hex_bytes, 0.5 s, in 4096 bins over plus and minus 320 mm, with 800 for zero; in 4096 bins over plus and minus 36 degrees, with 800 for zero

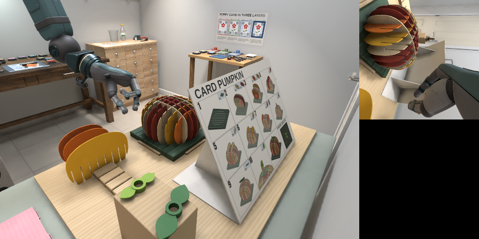R -129 226 483, 37 64 -67, 91 -12 39, 3, tips 16 34 125, 16 60 125, 6 44 74. Base. Camera 1246, 1 47 88, 100 -1 0

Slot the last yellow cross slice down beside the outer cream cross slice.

7FC7FD8048087FC805F64800800800800800800800800800B8A7964E2
